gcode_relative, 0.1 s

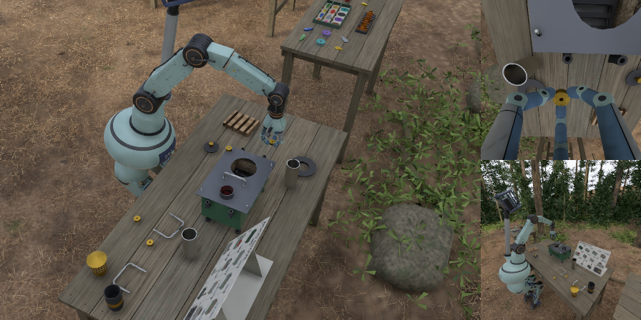R 521 66 216, 0 1 -100, -88 47 1, 21, tips 0 -18 146, 17 10 146, -16 9 146. Base. Camera 955 -1329 1575, -27 65 -71, 90 42 5

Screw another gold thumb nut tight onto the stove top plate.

G91 G1 X9.3 Y-22.3 Z8.3 A0.0 B0.0 C3.9 S6.3
